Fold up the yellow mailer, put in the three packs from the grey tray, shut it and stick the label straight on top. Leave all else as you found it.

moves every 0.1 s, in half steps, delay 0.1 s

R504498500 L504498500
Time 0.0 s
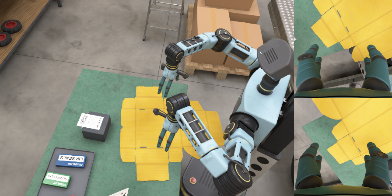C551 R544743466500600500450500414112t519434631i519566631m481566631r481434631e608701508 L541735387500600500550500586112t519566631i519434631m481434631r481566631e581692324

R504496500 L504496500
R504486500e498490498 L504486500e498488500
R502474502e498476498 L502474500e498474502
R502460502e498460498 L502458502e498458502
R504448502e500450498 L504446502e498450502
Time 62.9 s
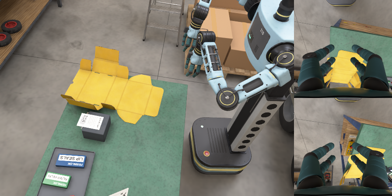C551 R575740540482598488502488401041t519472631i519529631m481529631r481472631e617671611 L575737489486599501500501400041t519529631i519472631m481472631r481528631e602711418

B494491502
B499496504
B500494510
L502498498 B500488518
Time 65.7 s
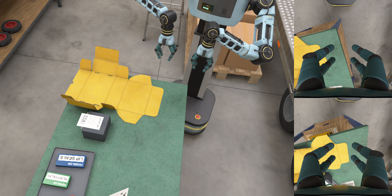C551 R541740517504598479593489465041t519472631i519529631m481529631r481472631e492671586 L588738497494599487593501463041t519529631i519472631m481472631r481528631e663711496

B501461557
B501465551
B501470544
B500475536
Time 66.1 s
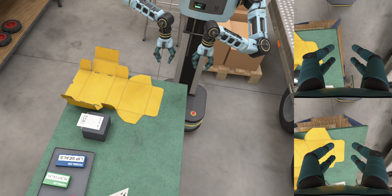C551 R540740510507598480597489480041t519472631i519529631m481529631r481472631e480671570 L590738498496599486598501478041t519529631i519472631m481472631r481528631e663711510

B500480529
B500485521
B500491513
B500496506
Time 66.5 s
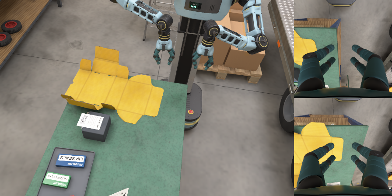C551 R540740507509598481599489487041t519472631i519529631m481529631r481472631e474671561 L590738499497599486599501485041t519529631i519472631m481472631r481528631e662711517

B500496501
B500492500
B499486500
B499479500
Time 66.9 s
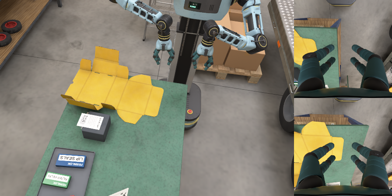C551 R539740507508598481599489488041t519472631i519529631m481529631r481472631e472671561 L589738499497599486599501486041t519529631i519472631m481472631r481528631e660711518

B499473500
B500467500
B499462500
B499457500
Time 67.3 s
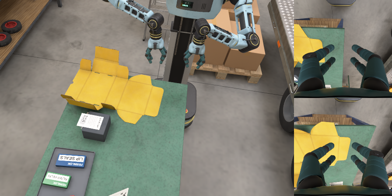C551 R527740509509598481599489488041t519472631i519529631m481529631r481472631e462671562 L577738501497599486599501486041t519529631i519472631m481472631r481528631e650711520

B499452500
B499448500
B499444500
B498440500
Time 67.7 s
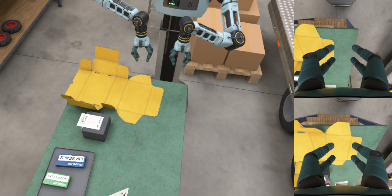C551 R507740513509598481599489488041t519472631i519529631m481529631r481472631e443671565 L557738505497599486599501486041t519529631i519472631m481472631r481528631e631711523

B498437500
B498434501
B499432501
B499431500
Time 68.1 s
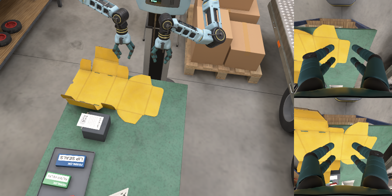C551 R481740517509598481599489488041t519472631i519529631m481529631r481472631e418671569 L531738509497599486599501486041t519529631i519472631m481472631r481528631e606711527

B499430500
B498430500
B498430500
B498431500
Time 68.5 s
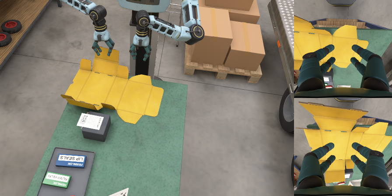C551 R452740521509598481599489488041t519472631i519529631m481529631r481472631e390671574 L503738513497599486599501486041t519529631i519472631m481472631r481528631e578711532

B499432501
B499434501
B499436500
B498439500
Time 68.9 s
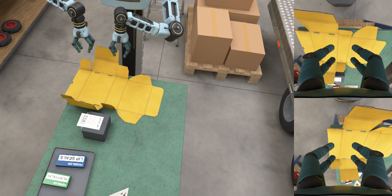C551 R425740525509598481599489488041t519472631i519529631m481529631r481472631e362671578 L475738518497599486599501486041t519529631i519472631m481472631r481528631e550711536

B498443500
B499447500
B499451500
B499455500
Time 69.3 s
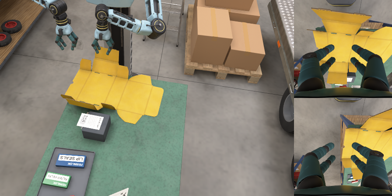C551 R402740529509598481599489488041t519472631i519529631m481529631r481472631e339671582 L452737522497599486599501486041t519529631i519472631m481472631r481528631e527711540

B499460500
B499466500
B499472500
B499478500
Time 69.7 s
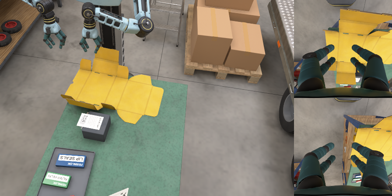C551 R386740532509598481599489488041t519472631i519529631m481529631r481472631e322671584 L437738524497599486599501486041t519529631i519472631m481472631r481528631e510711543

B500484500
B500490500
B500496501
B501496504
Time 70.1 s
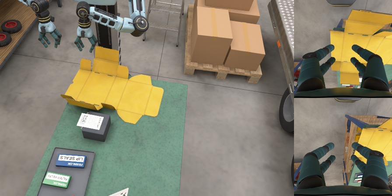C551 R381740532509598481599489488041t519472631i519529631m481529631r481472631e315671585 L431738525497599486599501486041t519529631i519472631m481472631r481528631e503711544

B502493511
B503486518
B504481526
B506475532
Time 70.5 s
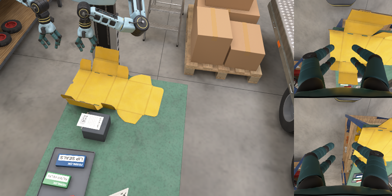C551 R381739530509598481599489492041t519472631i519529631m481529631r481472631e313671582 L432738524497599486599501490041t519529631i519472631m481472631r481528631e502711545

B508469540
B509464546
B511460553
B512456558
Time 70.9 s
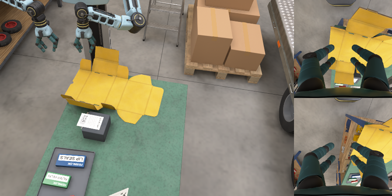C551 R379740522512598483599489504041t519472631i519529631m481529631r481472631e306671567 L430738523499599486600501502041t519529631i519472631m481472631r481528631e498711551

B513451564
B514448569
B516444574
B517441578
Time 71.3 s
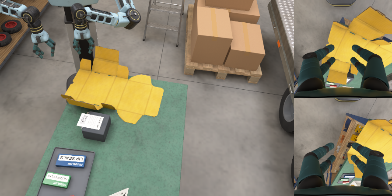C551 R379740510515598485597489522041t519472631i519529631m481529631r481472631e299671542 L429738520502599486598501520041t519529631i519472631m481472631r481528631e491711561

B518438581
B519437584
B520435587
B520434588
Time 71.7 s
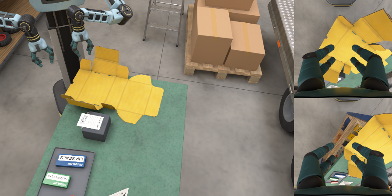C551 R381740495518598489589489544041t519472631i519529631m481529631r481472631e297671508 L428738516505599487591501542041t519529631i519472631m481472631r481528631e479711570

B520433589
B520432590
B520432590
B520433589
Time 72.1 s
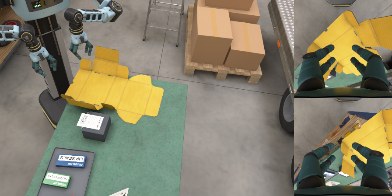C551 R388740479520598494575489565041t519472631i519529631m481529631r481472631e303671470 L428738511508599488577501564041t519529631i519472631m481472631r481528631e464711577

B520435587
B519436585
B518438582
B518440579
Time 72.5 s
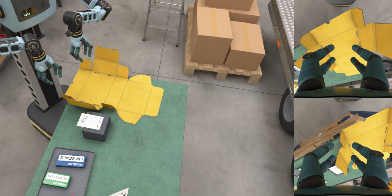C551 R399740466521598499557489582041t519472631i519529631m481529631r481472631e319671437 L429738507511599491559501581041t519529631i519472631m481472631r481528631e448711580

B517443575
B515446571
B513450566
B512454561
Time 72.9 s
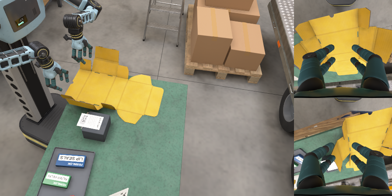C551 R410740458521598503538489592041t519472631i519529631m481529631r481472631e338671411 L431738504513599494540501592041t519529631i519472631m481472631r481528631e434711579

B511459555
B510463548
B509468542
B507473535
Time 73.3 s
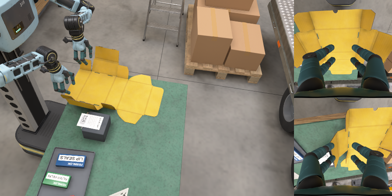C551 R419740453520598506524489596041t519472631i519529631m481529631r481472631e356671395 L433738502513599495526501597041t519529631i519472631m481472631r481528631e424711576

B505479528
B503484521
B502490514
B501495506
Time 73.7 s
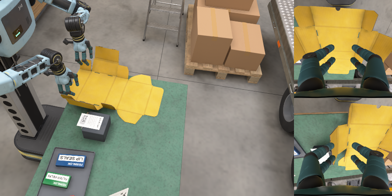C551 R424740451519598508516489598041t519472631i519529631m481529631r481472631e367671388 L434738501514599497519501598041t519529631i519472631m481472631r481528631e419711574

hold
hold
hold
hold
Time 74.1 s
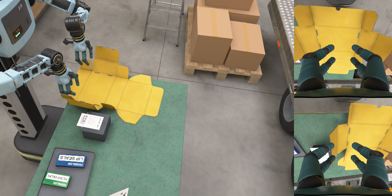C551 R424740451519598508516489598041t519472631i519529631m481529631r481472631e368671387 L434738501514599497518501598041t519529631i519472631m481472631r481528631e418711574

hold
B493505496
B482513488
B472520482
B471520482
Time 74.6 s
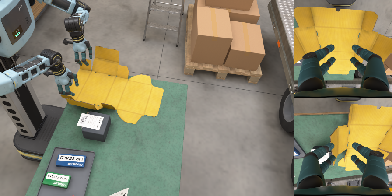C551 R422740452519598508517488598041t519472631i519529631m481529631r481472631e364671389 L432738501513599497519501598041t519529631i519472631m481472631r481528631e416711575

B479514487
hold
hold
hold
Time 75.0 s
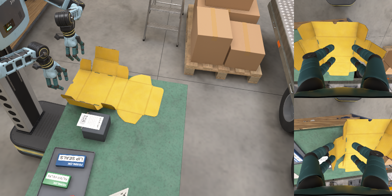C551 R409738459521598506521489597041t519472631i519529631m481529631r481472631e352671396 L421737508514599495523501597041t519529631i519472631m481472631r481528631e411711579

hold
hold
hold
hold
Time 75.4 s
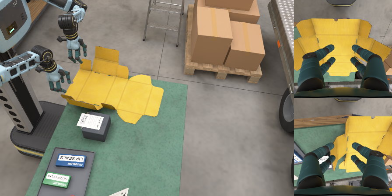C551 R412740456520598507521489597041t519472631i519529631m481529631r481472631e352671395 L424738505513599496523501597041t519529631i519472631m481472631r481528631e412711579

hold
hold
hold
hold
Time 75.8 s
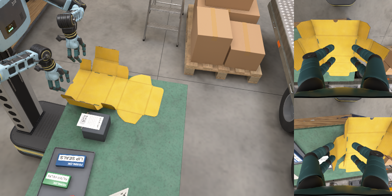C551 R411740457520598507521489597041t519472631i519529631m481529631r481472631e352671395 L424738506513599496523501597041t519529631i519472631m481472631r481528631e411711579

hold
R493514507495500494500 L496508502
R489532511491502491500 L498518500e503494506
R484548516487502487500 L498528498e507488511
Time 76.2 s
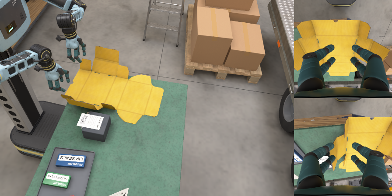C551 R411740457520598507521489597041t519472631i519529631m481529631r481472631e352671395 L423738506514599496523501597041t519529631i519472631m481472631r481528631e411711579

R480556520486502483500 L496532498e510480513
R478558521486502481500 L494536499500500500500e509482511
R476556521486502481500 L494536501e505488508
R478550519486502483500 L496534500
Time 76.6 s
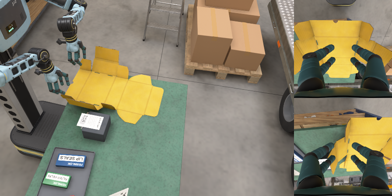C551 R409749459529596499522495598041t519472631i519529631m481529631r481472631e356674397 L423743505514599496523501597041t519529631i519472631m481472631r481528631e413709581

R482542516488502487500 L496528500500500500500
R489526511 L498518500
hold
R496504504500500498500 L498502500500500500500
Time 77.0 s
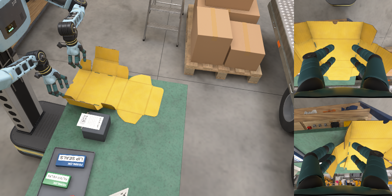C551 R406757461536593492523500597041t519472631i519529631m481529631r481472631e360679399 L423748505514599497523500597041t519529631i519472631m481472631r481528631e412709582

hold
hold
hold
hold
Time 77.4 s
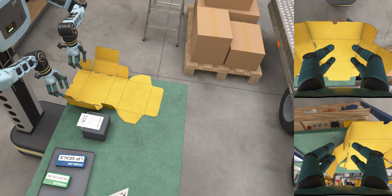C551 R406757462537593492523500597041t519472631i519529631m481529631r481472631e361679400 L423749505514599497523500597041t519529631i519472631m481472631r481528631e412709582

R498498500
L500498500
R500498500
hold
R500500500 L498500500
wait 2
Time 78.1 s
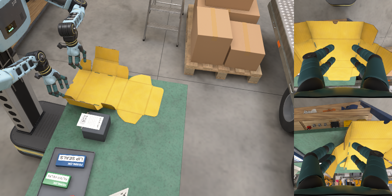C551 R406757461537593492523500597041t519472631i519529631m481529631r481472631e361679399 L423749505514599497523500597041t519529631i519472631m481472631r481528631e412709581

hold
R496518502494500487500t500505500i500495500m500495500r500505500
R494538503493500475500
R495554507490500463500i500495500m500495500r500505500
R495558509491500459500t500504500i500495500m500495500r500505500
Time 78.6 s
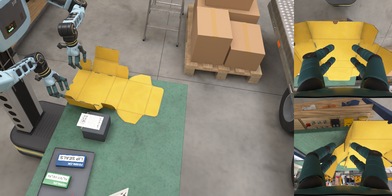C551 R406761461544589489523501597033t519476631i519525631m481525631r481475631e361681400 L423749505514599497523500597041t519529631i519472631m481472631r481528631e412709581

R495554513491500457500t500504500i500495500m500495500r500505500
R496546515491500457500t500504500i500495500m500495500r500505500
R496534515491500459500t500504500i500495500m500495500r500505500e501572524
R495524513491500459500t500504500i500495500m500495500r500505500e488574521
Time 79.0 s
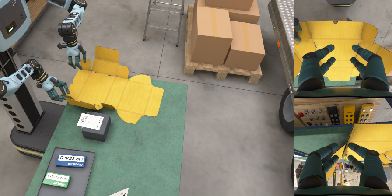C551 R406769463564576485523500597023t519481631i519520631m481519631r481481631e363692403 L423749505514599497523500597041t519529631i519472631m481472631r481528631e412709581

R493516513490500461500t500504500i500495500m500495500r500505500e482574520
R495508513490502463500t500504500i500495500m500495500r500505500
R496504515491504475500t500504500i500498500m500495500r500505500
R500500518492506487500t500504500i500501500m500495500r500500499
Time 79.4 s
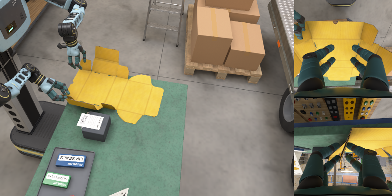C551 R406772465578559481524501597013t519486631i519515631m481514631r481485632e362704407 L423749505514599497523500597041t519529631i519472631m481472631r481528631e412709581

R502500518t500504500m500495500r500499499
R502498520496506498500t500504500m500495500r500499500
R502498516t500504500m500495500
R502498514496504502500t500504500m500495500
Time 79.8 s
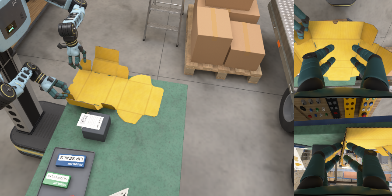C551 R407772468580556476527503596009t519491631i519516631m481508631r481485631e364708411 L423749505514599497523500597041t519529631i519472631m481472631r481528631e412710581

R509494507500504514500t500504500m500497500
R514486502503504530500t500505498i500490497m500491496r500510497
R520482498506504540500t500516491i500473487m500475484r500527486
R522480496507504543500t500524483i500461473m500464469r500539472
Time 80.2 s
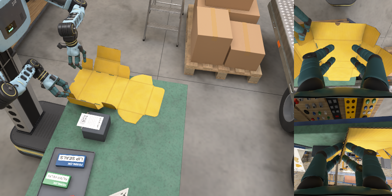C551 R408771468573563474529506596001t519495630i519512630m481503631r481488631e365708413 L423749505514599497523500597041t519529631i519472631m481472631r481528631e412710581

R524482495507504545500t500525481i500463471m500462465r500540468
R526484495507504545500i500464472m500463466r500539469
R526486495505504548500i500465473m500463467
R528488495505504548500e525464503
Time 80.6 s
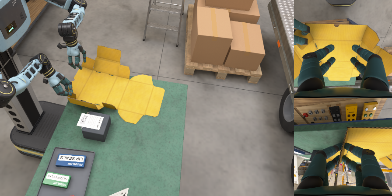C551 R412769467554581476529509595000t519496629i519509629m481502629r481489630e367702410 L423749505514599497523500597041t519529631i519472631m481472631r481528631e412710581

R528490495505504548500
R530492495507504547500
R530494495507502547500
R530496495505502548500
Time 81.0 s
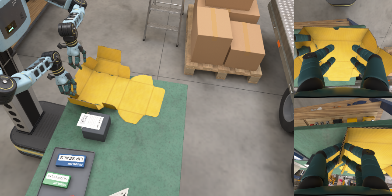C551 R416767467530593478527514595000t519496629i519509629m481502629r481489630e370697411 L423749505514599497523500597041t519529631i519472631m481472631r481528631e412709581

R528498495505502548500
R528500495505502548500
R528502495505502548500
R528504495505500546500
